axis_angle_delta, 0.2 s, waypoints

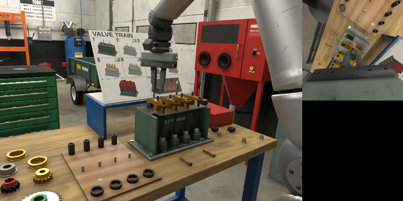R 540 -65 211, 0 0 -100, 81 59 0, 16. Base. Camera -55 367 366, 80 -54 -26, -55 -83 4

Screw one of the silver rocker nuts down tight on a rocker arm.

position: -0.1 -0.1 -0.5; rotation: 0.05 -0.71 -0.70 0.7; gripper: 0.0
base: 0.0 0.0 0.0
